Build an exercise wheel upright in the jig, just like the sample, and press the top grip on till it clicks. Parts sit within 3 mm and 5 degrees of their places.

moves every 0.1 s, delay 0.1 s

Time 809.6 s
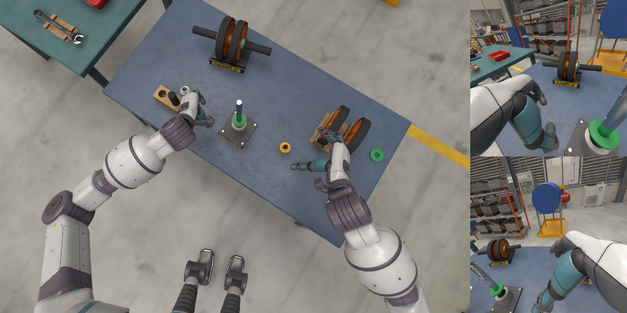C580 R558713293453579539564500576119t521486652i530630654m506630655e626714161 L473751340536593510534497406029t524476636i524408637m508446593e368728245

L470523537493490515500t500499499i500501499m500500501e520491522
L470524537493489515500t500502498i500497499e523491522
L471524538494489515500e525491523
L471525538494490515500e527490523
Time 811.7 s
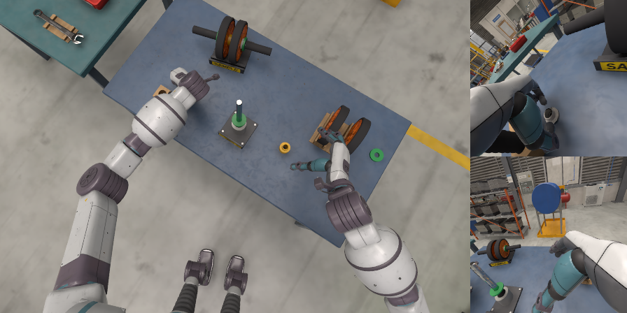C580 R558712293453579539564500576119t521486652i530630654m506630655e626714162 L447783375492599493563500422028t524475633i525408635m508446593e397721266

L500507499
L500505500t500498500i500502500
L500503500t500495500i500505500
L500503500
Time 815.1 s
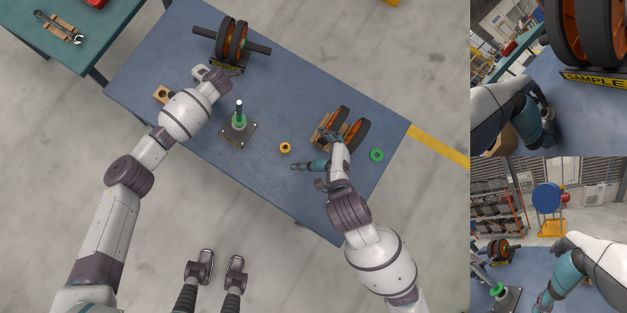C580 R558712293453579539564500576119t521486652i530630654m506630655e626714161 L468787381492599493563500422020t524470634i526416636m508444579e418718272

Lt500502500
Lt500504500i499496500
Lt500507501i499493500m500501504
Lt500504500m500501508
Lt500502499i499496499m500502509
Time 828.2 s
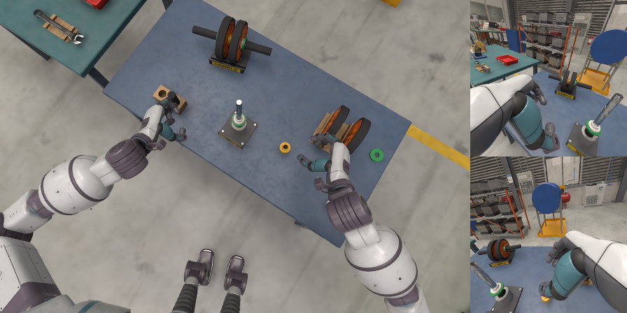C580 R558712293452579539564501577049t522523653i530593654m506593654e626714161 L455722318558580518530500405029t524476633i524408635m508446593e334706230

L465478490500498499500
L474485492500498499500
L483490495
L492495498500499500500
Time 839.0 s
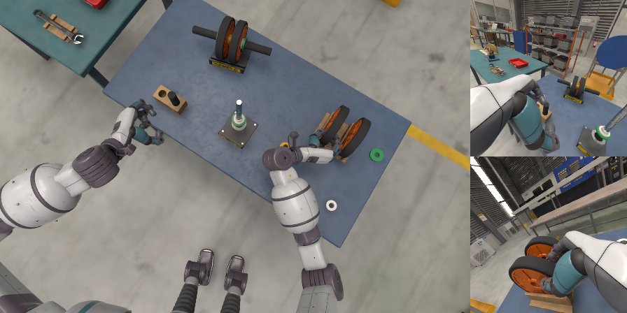C580 R588758316547550572584500445026t521533653i530579654m505580654e573753187 L441713314558579521534500406029t524476633i524408635m508446593e319688220

hold
hold
R500501500
hold
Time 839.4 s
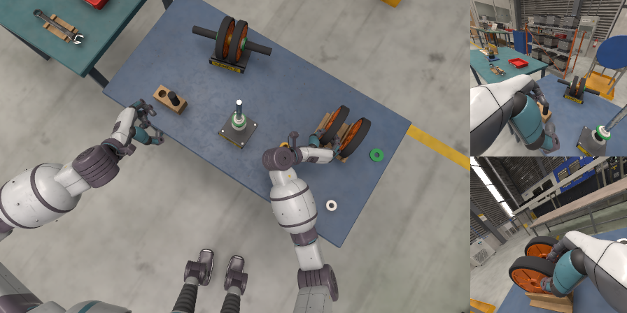C580 R588758316547550572584500445026t521533653i530579654m505580654e570755186 L441713314558579521534500406029t524476633i524408635m508446593e319688220

hold
hold
R500492500e493503500
R500482500
R500471501
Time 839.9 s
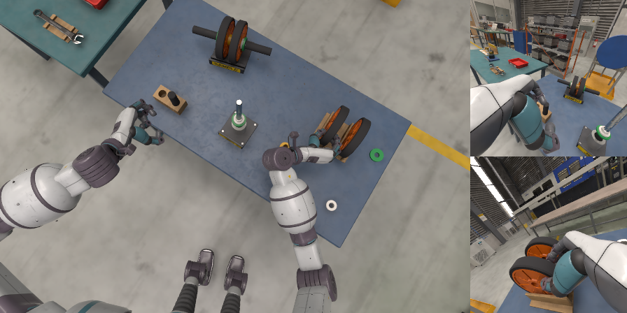C580 R588757316547551572584500445026t521533653i530579654m505580654e569755186 L441713314558579521534500406029t524476633i524408635m508446593e319688220

R500464501501500500500
R496460502501499503500e503495512
R492458505501497506500e502494515
R487459509501494511500e497494519 L500500500
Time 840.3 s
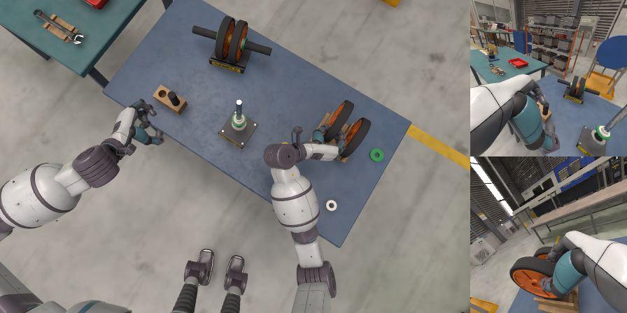C580 R587743317545552573584503446026t521533653i530579654m505580654e569754189 L441713314558579521534500406029t524476633i524408635m508446593e319688220

R483463512501492515500e491495521
R480466514502491517500e488495523
R480467515502491517500e487494524
R480469514502491517500e485494525
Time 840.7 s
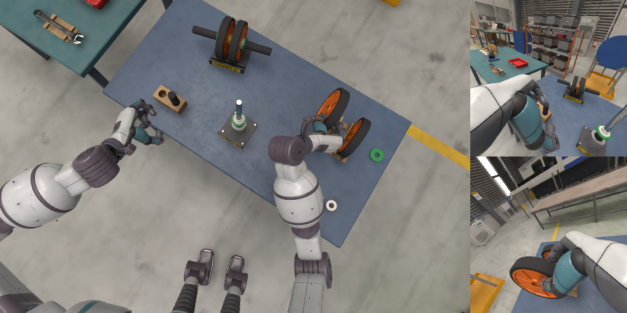C580 R579728322525558578587522456026t521533653i530579654m505580654e566752198 L441713314558579521534500406029t524476633i524408635m508446593e319688220

R480470514502491517500e484493526
R480470513502491518500e483492526
R480471512502491518500e485490525
R480474510502491517500e498487521
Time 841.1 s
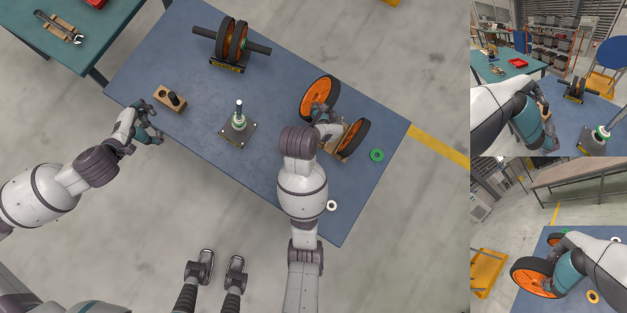C580 R570716328500560580584544467026t521533653i530579654m505580654e559749208 L441713314558579521534500406029t524476633i524408635m508446593e319688220

R480477508502491517500e512486517
R481479505502491518500e520485513
R481482503501491518500e521486509
R481484501502490518500e520488505
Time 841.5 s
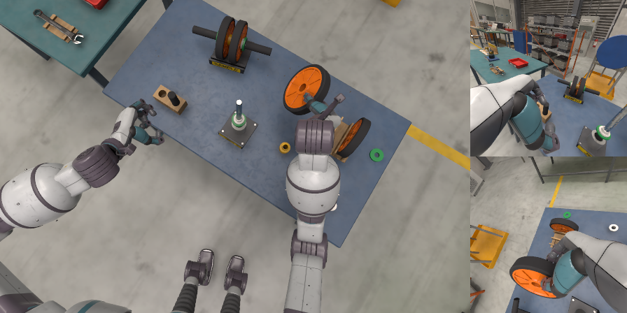C580 R560707331476555580573564478026t521533653i530579654m505580654e561743216 L441713314558579521534500406029t524476633i524408635m508446593e319688220

R481487499502490518500e517492501
R481490496502490518500e505498500
R480491495502491518500e501501498
R480495492501491518500e501503494
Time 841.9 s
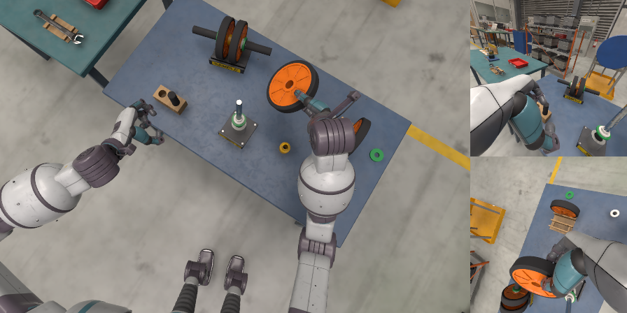C580 R551701330453544576558581488026t521533653i530579654m505580654e567740218 L441713314558579521534500406029t524476633i524408635m508446593e319688220

R480497491501491518500e506504489
R480499488502490518500e506507485
R480502487502490518500e507509482
R480503486502491518500e505511480
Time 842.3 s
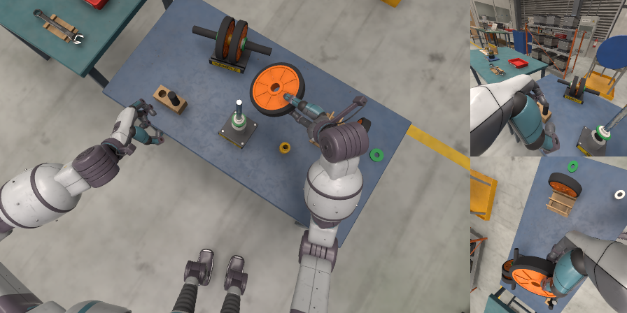C580 R541700326435529570537593495026t521533653i530579654m505580654e568742214 L441713314558579521534500406029t524476633i524408635m508446593e319688220

R479502486502491519500e495513483
R477504487502490519500e490515483
R474505490502490518500e495512482
R470505496501492516500e492509487
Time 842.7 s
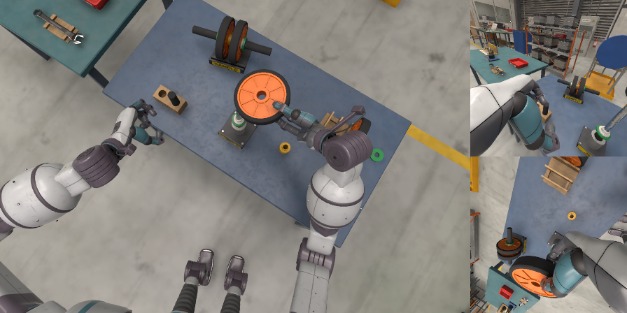C580 R532700320421510561513599500026t521533653i530579654m505580654e567747207 L441713314558579521534500406029t524476633i524408635m508446593e319688220

R467506501501494513500e493507492
R471506506501496508500e501502496
R480504508e505499500
R492501506
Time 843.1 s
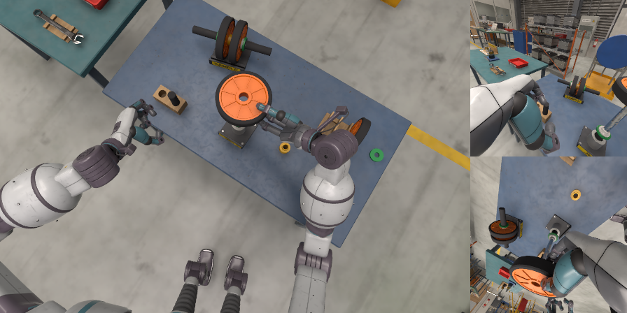C580 R519701321416497555498600502026t521533653i530579654m505580654e565749204 L441713314558579521534500406029t524476633i524408635m508446593e319688220

hold
R500499500
R500499499500500501500
hold
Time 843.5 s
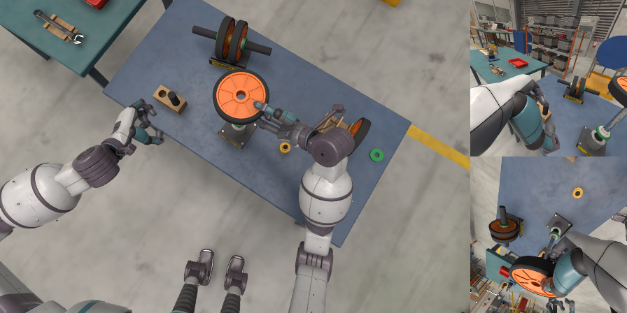C580 R518702322416497555498600502026t521533653i530579654m505580654e566749205 L441713314558579521534500406029t524476633i524408635m508446593e319688220

R500500500
R499501500
R498506501
R497513502
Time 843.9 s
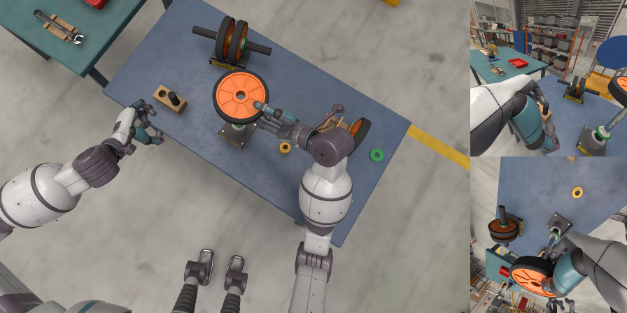C580 R518702322416497555497600501026t521533653i530579654m505580654e566749204 L441713314558579521534500406029t524476633i524408635m508446593e319688220

R497519502
R498521501
R499522500499500500500
R500523500
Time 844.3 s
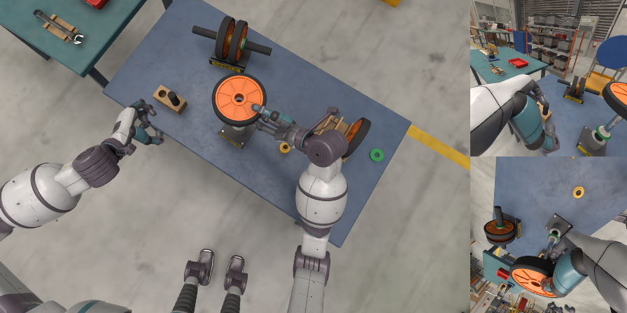C580 R517710323416497555497600501026t521533653i530579654m505580654e564751201 L441713314558579521534500406029t524476633i524408635m508446593e319688220

R500532500
R500541499
R500547499
R500549500
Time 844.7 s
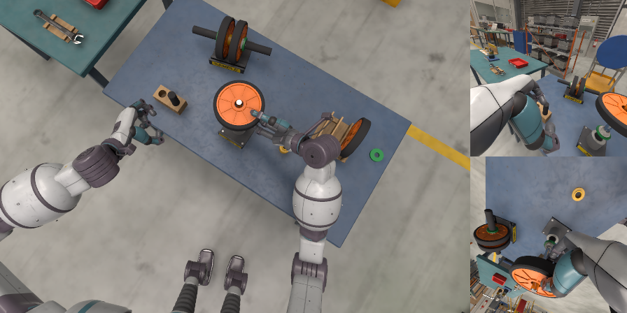C580 R517724323416498554497600500026t521533653i530579654m505580654e563754195 L441713314558579521534500406029t524476633i524408635m508446593e319688220

R499547500
R500541500
R500531500
R500521499
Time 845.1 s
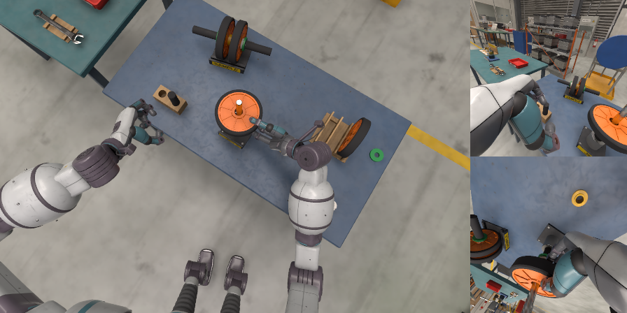C580 R517742323416498554497600500026t521533653i530579654m505580654e560758187 L441713314558579521534500406029t524476633i524408635m508446593e319688220

R499509499
hold
R500499500
hold
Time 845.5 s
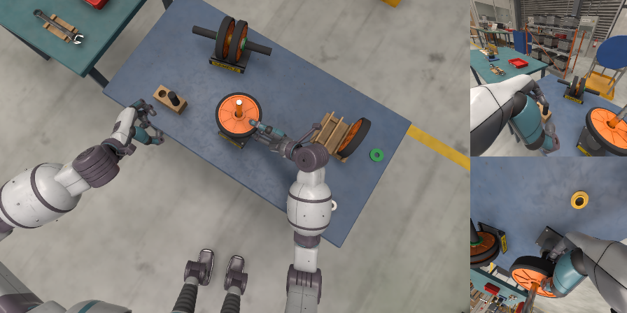C580 R516746323416498555497600500026t521533653i530579654m505580654e559759185 L441713314558579521534500406029t524476633i524408635m508446593e319688220

hold
R500502500
R501504500501500501500
R501507500
R500507500
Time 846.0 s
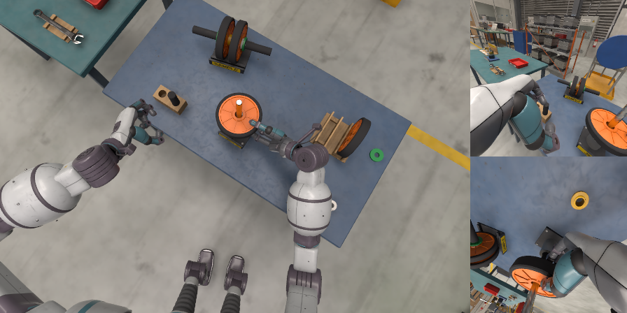C580 R517748323416497555497600501026t521533653i530579654m505580654e559759184 L441713314558579521534500406029t524476633i524408635m508446593e319688220

R500506500t503530490i498479493m502489496
R500505500
R500503500
Ri500480493m500490497
